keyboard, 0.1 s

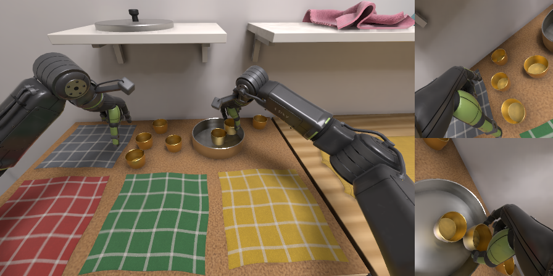R 90 356 545, 19 98 10, -47 0 88, 34, tips 15 13 124, 15 80 125, 6 45 63, -10 42 56, -22 42 51. L -254 303 423, 0 100 0, 5 0 -100, 72, tips 15 12 123, 16 -105 124, 6 -43 74, -10 -40 67, -21 -39 60. Base. Head -3 38. Camera 1222, 0 62 79, 100 0 0

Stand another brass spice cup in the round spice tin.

R> d1 f4 x15
